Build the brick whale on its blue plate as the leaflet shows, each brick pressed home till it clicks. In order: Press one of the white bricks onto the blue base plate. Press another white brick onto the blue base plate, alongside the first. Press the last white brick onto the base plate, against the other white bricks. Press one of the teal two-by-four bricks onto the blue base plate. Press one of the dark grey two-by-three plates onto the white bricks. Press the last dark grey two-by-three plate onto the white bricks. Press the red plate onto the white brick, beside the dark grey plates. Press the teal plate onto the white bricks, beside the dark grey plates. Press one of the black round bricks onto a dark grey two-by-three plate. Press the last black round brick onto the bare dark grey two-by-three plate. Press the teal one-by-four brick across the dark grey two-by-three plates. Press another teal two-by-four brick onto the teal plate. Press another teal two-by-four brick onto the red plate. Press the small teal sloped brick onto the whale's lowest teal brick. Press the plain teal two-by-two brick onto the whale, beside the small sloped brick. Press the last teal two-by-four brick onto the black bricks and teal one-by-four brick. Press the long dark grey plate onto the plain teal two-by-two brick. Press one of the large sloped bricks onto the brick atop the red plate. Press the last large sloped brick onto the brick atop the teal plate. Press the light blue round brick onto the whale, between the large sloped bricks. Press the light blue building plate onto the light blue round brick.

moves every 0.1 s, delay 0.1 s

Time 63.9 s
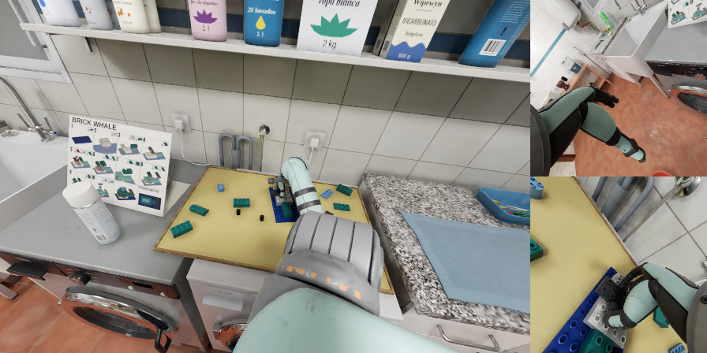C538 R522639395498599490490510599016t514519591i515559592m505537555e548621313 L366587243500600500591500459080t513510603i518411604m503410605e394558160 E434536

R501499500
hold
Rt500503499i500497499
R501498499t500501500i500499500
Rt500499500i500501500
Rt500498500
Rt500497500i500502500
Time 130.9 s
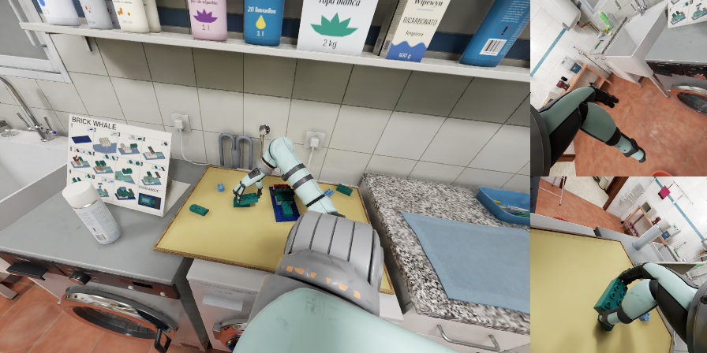C538 R495624374499600500405499470060t514507605i520580606m505578605e552608328 L366587243500600500591500459080t513510603i518411604m503410605e394558160 E434536

R555497523500509500500t499513499e520490495
R552499521500508500500e515491497
R547500518501508499500e511493498
R535502513501506499500
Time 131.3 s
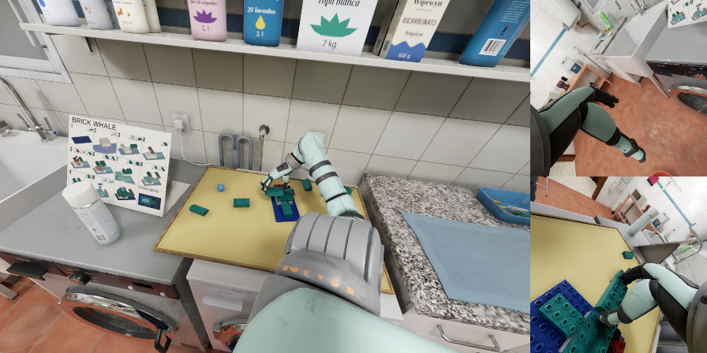C538 R518624384499600500401499483059t513507605i520580606m505579605e561603326 L366587243500600500591500459080t513510603i518411604m503410605e394558160 E434536

R523503509500504499500
R512502504
hold
hold
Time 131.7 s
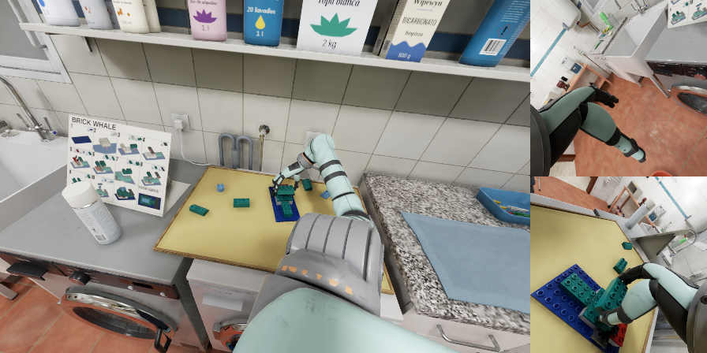C538 R526625388499600500401499488059t513507605i520580606m505579605e563602326 L366587243500600500591500459080t513510603i518411604m503410605e394558160 E434536

hold
R502501498502500499500
R503504498503499499500
R502509498503499500500
R501512498502499500500
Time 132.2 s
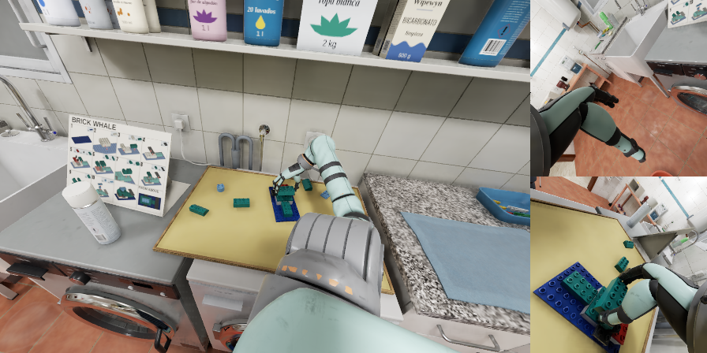C538 R527627388501600502401501487059t513507605i520580606m505579605e563603325 L366587243500600500591500459080t513510603i518411604m503410605e394558160 E434536

R501510500
R501507501
R500505500
R500503499
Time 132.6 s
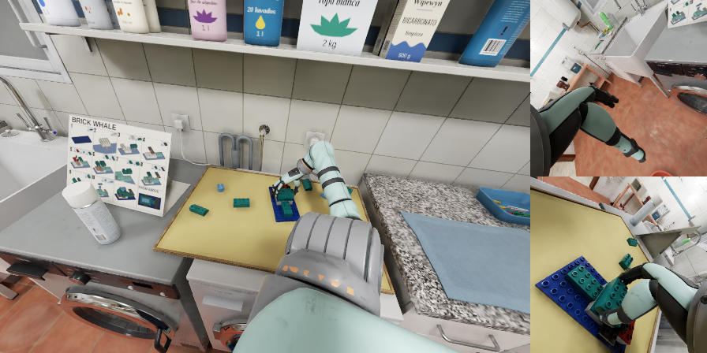C538 R527632388500600504401501486059t513507605i520580606m505579605e561606324 L366587243500600500591500459080t513510603i518411604m503410605e394558160 E434536

hold
R499500499
hold
hold
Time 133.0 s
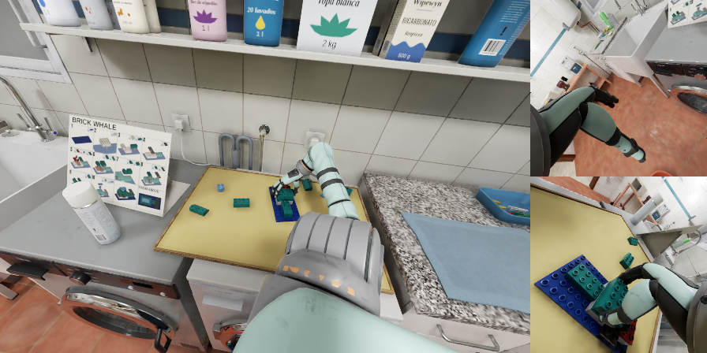C538 R527633388501600504401501486060t513507605i520580606m505578605e560606324 L366587243500600500591500459080t513510603i518411604m503410605e394558160 E434536

R499498499t499510499m500493500
Rt500503500i500500501m500498500
R500498499t500499500i500501500m500501500
Rt500499500i500501500m500501500
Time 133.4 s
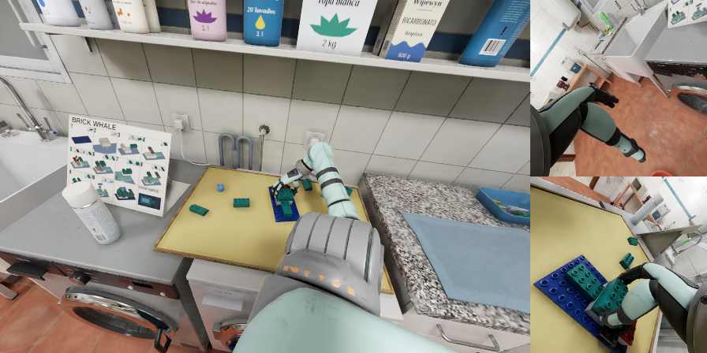C538 R527633388501600504401501486061t513506605i520581607m505579605e560606324 L366587243500600500591500459080t513510603i518411604m503410605e394558160 E434536

Rt500499500i500502500m500502500
R501496498t500498500i500503499m500502500
R501486498t500497500m500503500e503495503
R505478499500500499500i499500500m500501500e507489505
R519483502499500496500t500494500i500499500e511484506
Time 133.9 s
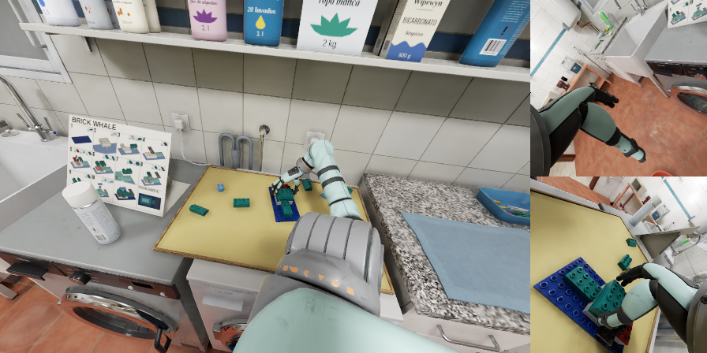C538 R527629388501600504401501486067t513503605i520583606m505582605e561605324 L366587243500600500591500459080t513510603i518411604m503410605e394558160 E434536

R530492504498500495500i500499500e511484506
R523500503498500496500i501499500
R510505500t500498500i500499500
R503509499
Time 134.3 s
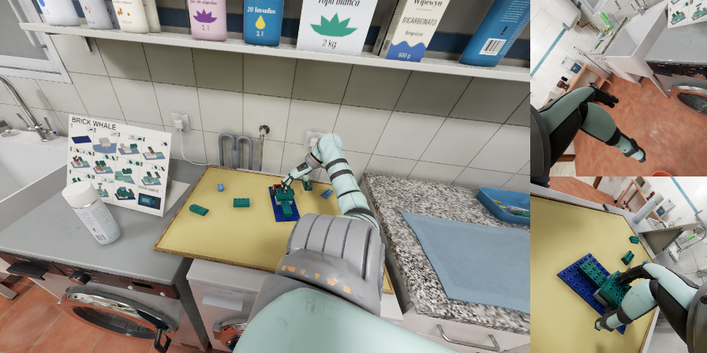C538 R536627390507600501401507486072t513498605i520582606m505582605e565599326 L366587243500600500591500459080t513510603i518411604m503410605e393558160 E434536

R501512499i500499499
R501514499i500500499
R502515500m500500501
R502514500
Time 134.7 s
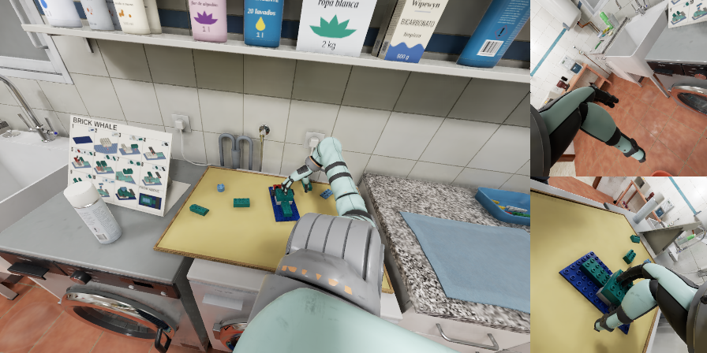C538 R537630391505600502401505486071t513497605i519581605m504581604e564601327 L366587243500600500591500459080t513510603i518411604m503410605e394558161 E434536

Rm501501502
hold
Ri502501501m502502502
Rt500498500i502503501m502504502
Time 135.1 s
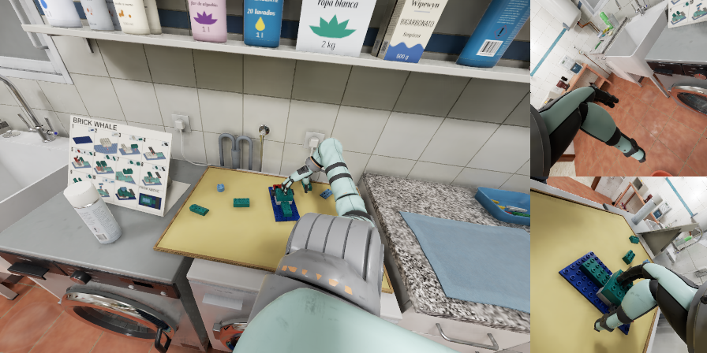C538 R536630391503600502401503487071t513497605i519581605m504581604e563601327 L366587243500600500591500459080t513510603i518411604m503410605e394559161 E434536

R501507500i502504501m502505502
R500501500i502505500
R499496500i503505499m502505501
R497491499
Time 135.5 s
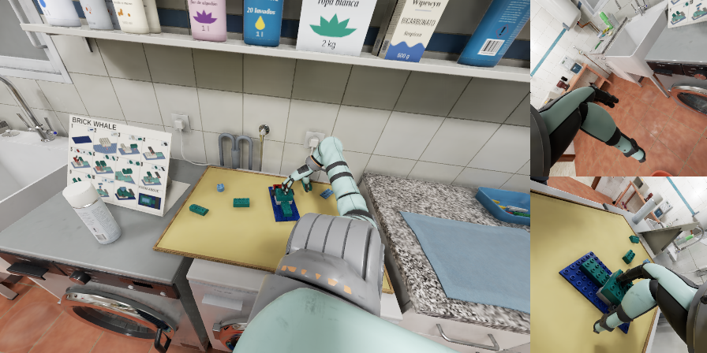C538 R537629390505600501401505487075t513495605i520582607m506583606e564601326 L366587243500600500591500459080t513510603i518411604m503410605e393558160 E434536

R490489497i502507498m501504500
R480488495i499503499m500503499e495501502
R465491494500501501500i499502499m499499499e488507503
R451497493500502502500i498498500m499497499e482512504
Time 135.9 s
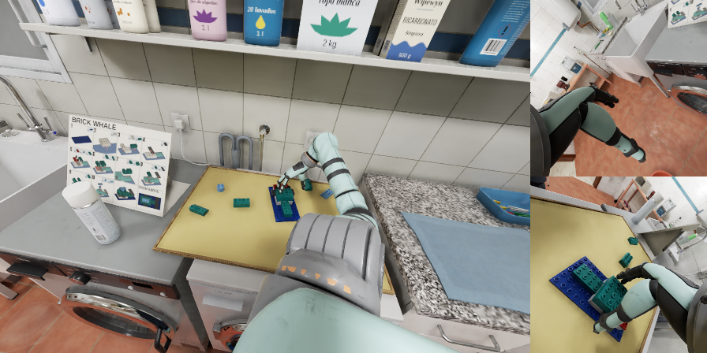C538 R530625389507600501401507487079t513495605i521587605m507587606e564600326 L366587243500600500591500459080t513510603i518411604m503410605e394558160 E434536

R445500493500501502500i499497500e478514505
R443499493500501503500e475513507
R443500492500501503500m499499500e473512507
R445502492500501503500e471513505
